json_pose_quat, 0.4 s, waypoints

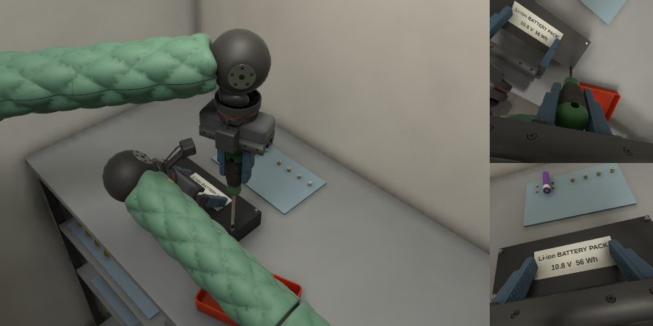R 828 -82 56, 61 -44 -65, -59 -81 0, 100. L 744 -161 194, 0 0 -100, -28 -96 0, 30. Base. Camera 208 -237 698, 74 8 -67, 14 -99 4
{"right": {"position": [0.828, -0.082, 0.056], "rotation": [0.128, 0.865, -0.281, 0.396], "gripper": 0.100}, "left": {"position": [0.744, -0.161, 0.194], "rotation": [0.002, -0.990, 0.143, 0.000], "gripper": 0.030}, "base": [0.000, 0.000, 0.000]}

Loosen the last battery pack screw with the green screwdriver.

{"right": {"position": [0.828, -0.083, 0.048], "rotation": [0.128, 0.868, -0.281, 0.390]}, "left": {"position": [0.744, -0.159, 0.192], "rotation": [0.003, -0.997, -0.079, 0.001], "gripper": 0.000}}
